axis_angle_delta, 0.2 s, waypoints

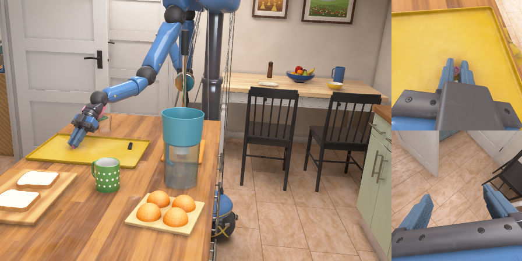R 311 -540 202, 43 -60 -67, -54 -77 34, 94. L 383 859 28, 25 70 -67, 94 -34 0, 14. Base. Camera -237 2289 599, 8 -95 -32, -99 -10 5

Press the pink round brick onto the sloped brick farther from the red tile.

right position: 0.0 0.0 0.0
left position: 0.0 -0.1 3.3; gripper: 0.0
base: 0.0 0.0 0.0
